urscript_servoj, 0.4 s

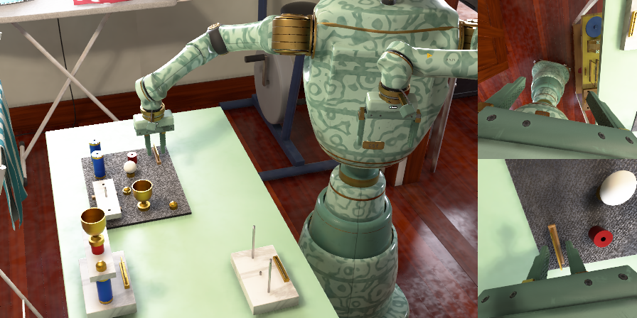R joints 121 143 -121 103 97 -98 -23, 70 -624 35, 0 1 -100, 34 -94 -1, 30. L joints 112 11 -92 108 139 -105 130, 348 -16 282, 0 0 -100, 0 -100 0, 110. Torso joints 374. Base. Camera 1662 -314 1139, -82 -3 -58, -5 100 1
servoj([2.1107, 2.5011, -2.1038, 1.7955, 1.6893, -1.7067, -0.4053]) # right
rq_move(185) # right
servoj([1.9467, 0.1955, -1.5973, 1.8923, 2.4191, -1.8287, 2.2614]) # left
rq_move(0) # left
set_torso([0.374])
set_base([0.000, 0.000, 0.0000])

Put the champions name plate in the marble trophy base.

servoj([2.1119, 2.5012, -2.1042, 1.7947, 1.6884, -1.7066, -0.4060]) # right
rq_move(255) # right
set_base([0.000, 0.000, -0.0002])
